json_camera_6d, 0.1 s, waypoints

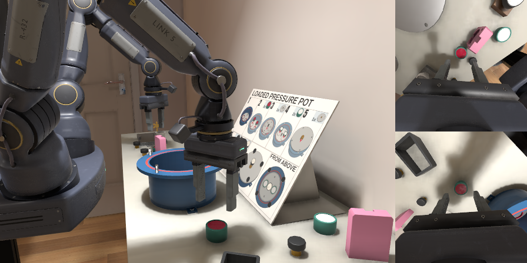R 34 128 558, 3 98 22, -79 -11 60, 60. L -160 -20 1132, 4 98 21, -56 20 -80, 52. Base. Camera 327, -3 -98 -21
{"right": {"position": [0.034, 0.128, 0.558], "rotation": [-0.614, 0.186, -0.767, -0.789, -0.112, 0.605], "gripper": 0.060}, "left": {"position": [-0.160, -0.020, 1.132], "rotation": [0.827, 0.089, -0.555, -0.561, 0.198, -0.804], "gripper": 0.052}, "base": [0.000, 0.000, 0.000]}

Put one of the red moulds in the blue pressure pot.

{"right": {"position": [0.034, 0.128, 0.558], "rotation": [-0.621, 0.184, -0.761, -0.783, -0.113, 0.612], "gripper": 0.060}, "left": {"position": [-0.156, 0.007, 1.137], "rotation": [0.827, 0.091, -0.555, -0.561, 0.197, -0.804], "gripper": 0.052}, "base": [0.000, 0.000, 0.000]}
